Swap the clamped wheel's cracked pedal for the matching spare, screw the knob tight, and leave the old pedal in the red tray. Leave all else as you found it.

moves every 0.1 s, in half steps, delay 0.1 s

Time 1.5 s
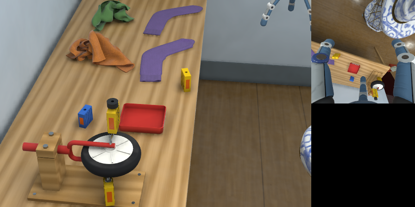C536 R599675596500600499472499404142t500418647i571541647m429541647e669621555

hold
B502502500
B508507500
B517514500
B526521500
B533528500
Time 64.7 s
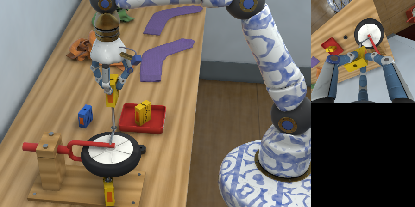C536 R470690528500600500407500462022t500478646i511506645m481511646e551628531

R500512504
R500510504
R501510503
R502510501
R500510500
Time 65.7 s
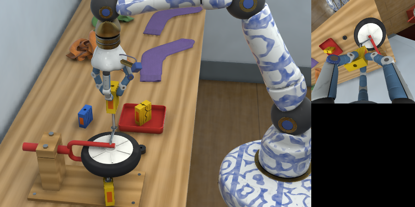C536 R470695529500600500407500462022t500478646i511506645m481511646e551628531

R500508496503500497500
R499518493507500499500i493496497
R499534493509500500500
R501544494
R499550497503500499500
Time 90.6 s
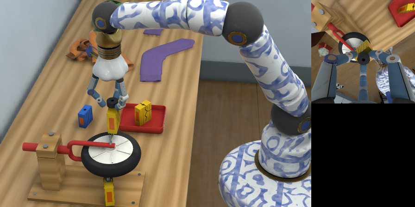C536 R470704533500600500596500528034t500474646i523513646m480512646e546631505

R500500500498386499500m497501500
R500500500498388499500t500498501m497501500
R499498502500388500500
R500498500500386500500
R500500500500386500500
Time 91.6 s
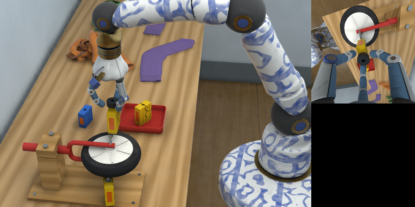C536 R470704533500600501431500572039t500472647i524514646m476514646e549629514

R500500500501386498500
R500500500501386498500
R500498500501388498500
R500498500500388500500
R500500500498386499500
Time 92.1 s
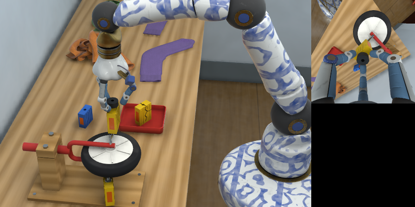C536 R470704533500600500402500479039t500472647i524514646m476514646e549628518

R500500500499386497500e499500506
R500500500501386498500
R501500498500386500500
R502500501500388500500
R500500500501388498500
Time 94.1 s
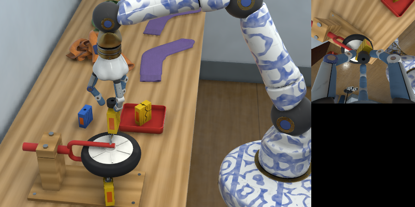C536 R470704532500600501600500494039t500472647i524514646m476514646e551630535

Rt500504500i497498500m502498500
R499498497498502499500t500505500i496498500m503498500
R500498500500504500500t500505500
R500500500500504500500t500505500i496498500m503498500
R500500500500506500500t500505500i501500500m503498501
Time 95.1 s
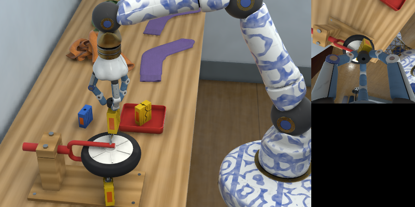C536 R470704532500600500597500476030t500476646i522512647m483510647e551630534

R499498502499586502500t500503499i495498498m504497497
R499500502499602502500t500507497i490495496m508494494
R501500503500612500500t500511496i486492494m513490492
R501498503500614500500m513490492
R502498501500614500500t500511496i489493495
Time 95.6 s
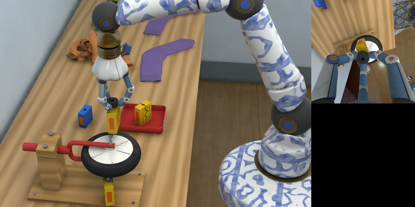C536 R470704532500600500546500411026t500477646i519511646m485510646e551629531

R502498501500612500500
R504498502500612500500i491493496
R504498502500612500500
R504498500499614502500
R504498500499614502500
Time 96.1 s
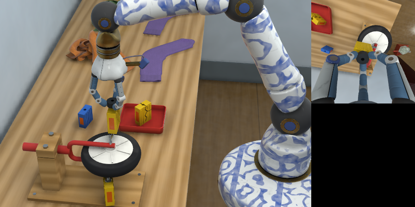C536 R469704533500600500448500414026t500477646i518512646m484510647e550629528

R505498498500612500500m512490493
R503498497500612500500
R504498495500612500500
R504498495499612502500i492491495m513489492
R502498495499612502500
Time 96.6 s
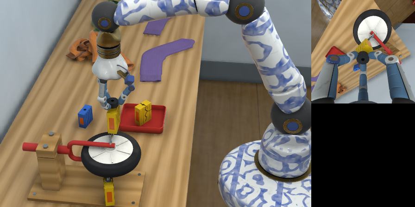C536 R470704533500600500400500499026t500478646i518512646m484510647e550629524

R502498495499612502500
R502498495499612502500
R501498494499612502500
R501498494499612502500
R498498495500612500500
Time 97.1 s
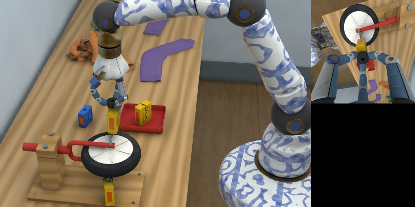C536 R470704534500600500447500585026t500478646i518512646m484510647e550628521

R498498495499614502500
R498498495499614502500
R498498495499612502500
R495498496499612502500
R497498497501612503500
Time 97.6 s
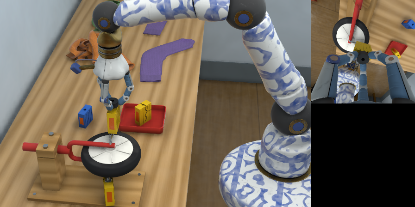C536 R470704533500600500544500590026t500478646i519512646m484510647e549629518

R496498498501612503500i493490495m513490492
R496498498499612502500
R496498500500608500500
R496498500500586500500
R497498501502562501500t499511495m513488492
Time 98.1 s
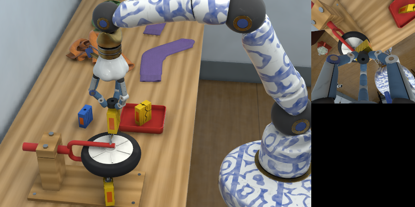C536 R470704533501600500599499513026t500478646i520512646m485510646e548629514

R497500503500548500500e495502482
R498502504500544500500e484512451
R498500504500542500500t499510496i492492496m511489493e477524424
R499498502502526501500e483522440
R499498502502510501500t499510496m512488492
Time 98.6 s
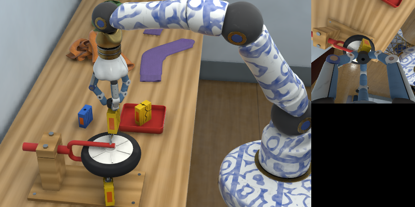C536 R470704532500600499596500471026t500478646i520511646m485510646e546631505

R498498504t499511495
R498498504
R500500500500500500500
hold
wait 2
R498498504500494500500t499509496i493493497m510491494
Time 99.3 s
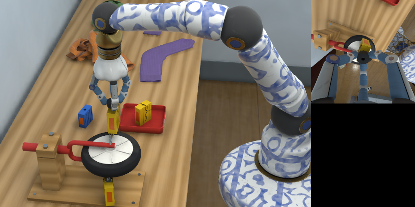C536 R470704532500600500595500469026t500478646i520511646m485510646e545633502

R500496504500490500500t500504499i497497499m504496498
R500498504500482500500t500499500i501500500m499500500
R498498504500472500500t500499500i501500500
R499498502500456500500t500498500i502500500m500501500
R500498500500438500500t500498500i502501500m500501499
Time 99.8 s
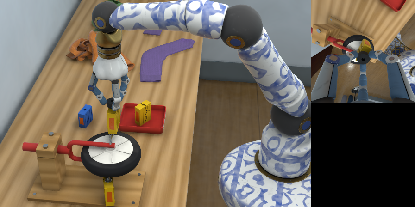C536 R470704533500600500599500485030t500477646i521512646m482510647e545632503

R500500500500416500500t500496500i503502500m499502499
R500500500500398500500t500498500
R502500501501388498500i501500500
R502500501501388498500
R500498500500388500500m497502500
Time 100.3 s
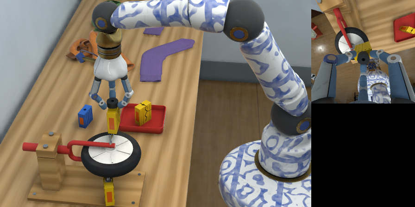C536 R470704533500600500577499564035t500473646i524514646m481512646e547631507

R500498500498386499500t500499500i500501500m496502500
R500500500498386499500m496502500
R500500500500388500500i501501500
R500500500500386500500
R500500500501386498500m499500500
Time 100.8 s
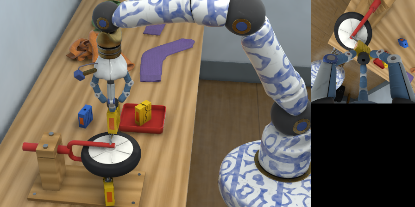C536 R470704533499600500486500599039t500472646i524514646m477514646e548629512

R500500500501386498500
R501498498501386498500
R500498500500386500500
R500500500498388499500
R500500500499388497500
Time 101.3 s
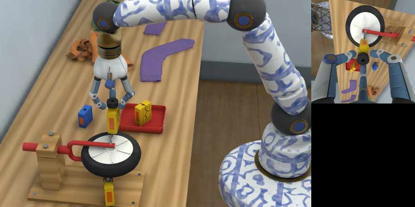C536 R470704533499600500408499539040t500472646i524514646m476514646e549629516

R500500500501386498500
R500500500500386500500
R500500500500388500500e502500505
R500500500501388498500
R500500500501388498500
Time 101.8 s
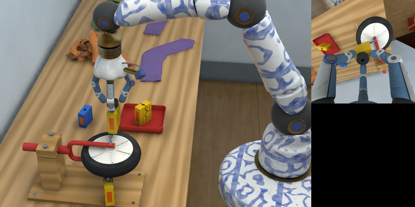C536 R470704533500600500419500442040t500472646i524514646m476514646e550628519

R502498501501386498500
R500498500500386500500
R501500498500386500500
R500500500501388498500
R500500500501386498500
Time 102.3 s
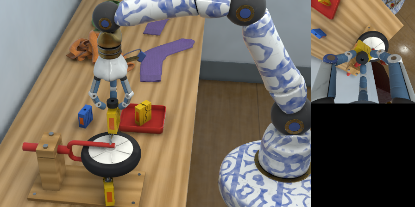C536 R470704533500600500508500400040t500472646i524514646m476514646e550628522

R500500500501386498500
R500500500500386500500
R500500500500392500500
R500500500500416500500
R500500500501444498500
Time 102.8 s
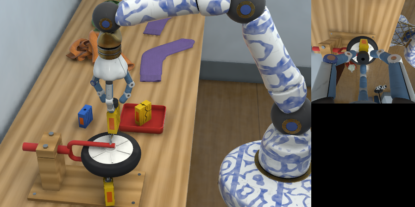C536 R470704532500600500588500452040t500472646i524514646m476514646e550628526

R501500498500458500500
R500500500498462499500
R502502501499462497500e501506542
R500500500500468500500e502510564
R498496504499482502500
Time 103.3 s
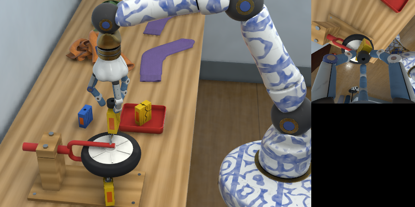C536 R470704532501600500599499489040t500472646i524514646m476514646e550629530

hold
R500500496500498500500
hold
Rt500503500i497498500m503498500
R500500500500502500500t500504500
